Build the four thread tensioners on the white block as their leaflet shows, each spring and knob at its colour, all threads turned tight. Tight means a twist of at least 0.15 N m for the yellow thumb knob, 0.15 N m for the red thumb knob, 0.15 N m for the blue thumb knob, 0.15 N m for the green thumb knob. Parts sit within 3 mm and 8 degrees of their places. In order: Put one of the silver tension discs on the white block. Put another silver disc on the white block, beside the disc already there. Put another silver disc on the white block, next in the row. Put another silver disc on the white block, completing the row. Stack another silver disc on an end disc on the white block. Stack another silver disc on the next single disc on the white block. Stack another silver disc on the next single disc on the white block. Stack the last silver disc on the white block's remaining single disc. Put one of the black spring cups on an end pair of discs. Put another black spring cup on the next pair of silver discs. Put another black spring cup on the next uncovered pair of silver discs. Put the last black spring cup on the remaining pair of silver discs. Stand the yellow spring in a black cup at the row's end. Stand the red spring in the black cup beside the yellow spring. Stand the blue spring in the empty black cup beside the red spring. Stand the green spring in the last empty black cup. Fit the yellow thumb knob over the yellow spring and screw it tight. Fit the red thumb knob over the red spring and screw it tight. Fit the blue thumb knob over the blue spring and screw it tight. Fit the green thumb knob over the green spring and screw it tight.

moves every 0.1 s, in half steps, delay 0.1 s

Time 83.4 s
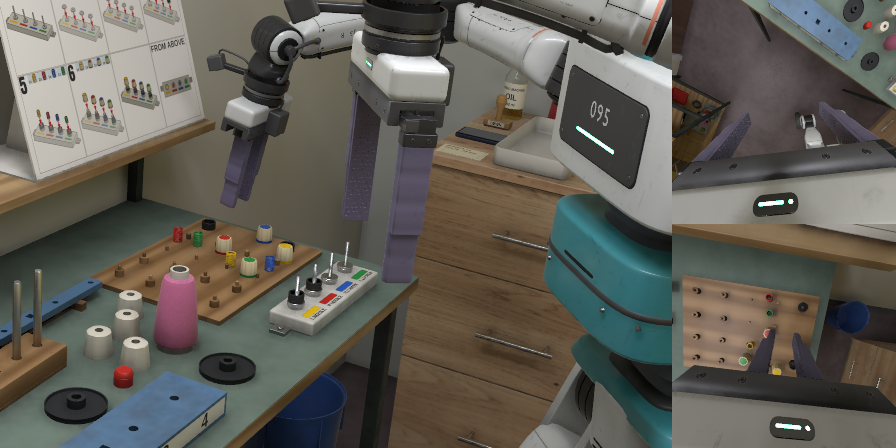C521 R472655669481598508543501590032e552578695 L519593476500600500476500597128e591541459

R452534566504500508500
R469544539
R489544512502500504500
R498526499
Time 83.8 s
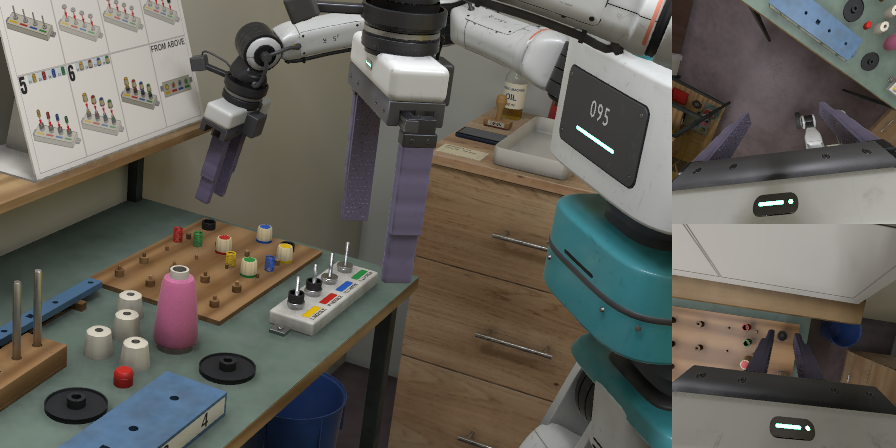C521 R464661680478597510542500591035e549579694 L519593476500600500476500597128e591541459

hold
R500502500
hold
R500500500
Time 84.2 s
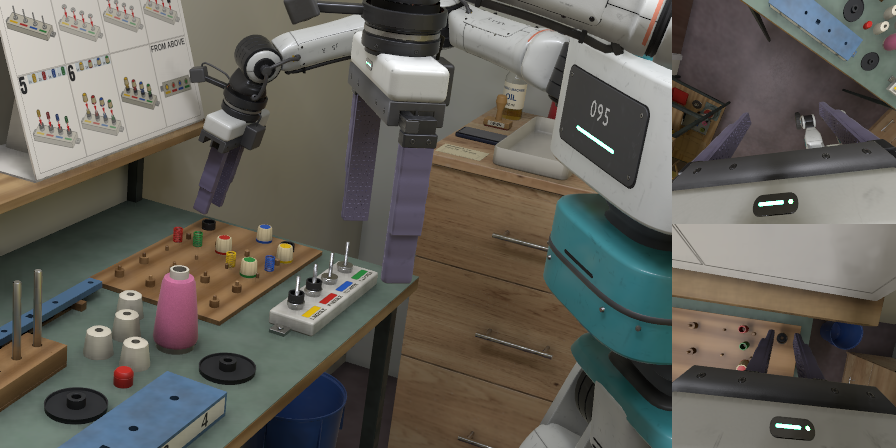C521 R464665680476597511542500591035e549580694 L519593476500600500476500597128e591541459

hold
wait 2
R500514497
R500530493
R501536496
